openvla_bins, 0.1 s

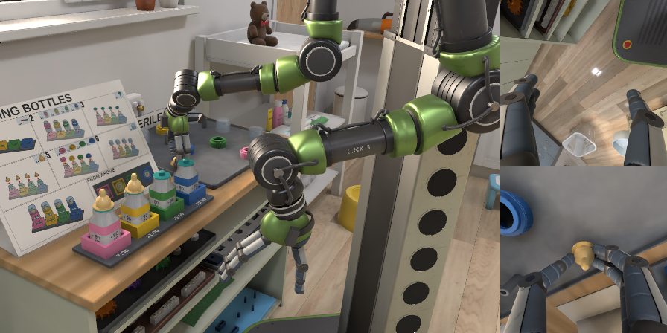R -209 -23 1384, -5 91 41, 52 38 -77, 23, tips 0 -20 145, 12 21 147, -12 20 147. L 24 204 873, -34 87 34, 92 25 29, 126, tips 0 75 145, 12 -74 147, -12 -74 147. Base. Camera 592, 5 -91 -41

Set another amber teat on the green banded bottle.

128 125 111 128 128 128 17 128 128 128 128 128 128 128 128 128 128 128 128 128 128 128 255 128 128 128 128 128 128 128 128 128 128 128 128
